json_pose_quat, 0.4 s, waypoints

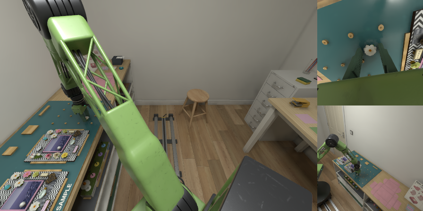R 800 -30 24, 0 0 -100, -69 73 0, 42. Base. Camera -2 131 671, 52 -58 -63, -74 -67 0
{"arm": {"position": [0.800, -0.030, 0.024], "rotation": [0.001, -0.370, 0.929, 0.001], "gripper": 0.042}, "base": [0.000, 0.000, 0.000]}

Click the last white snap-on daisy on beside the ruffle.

{"arm": {"gripper": 0.027}}
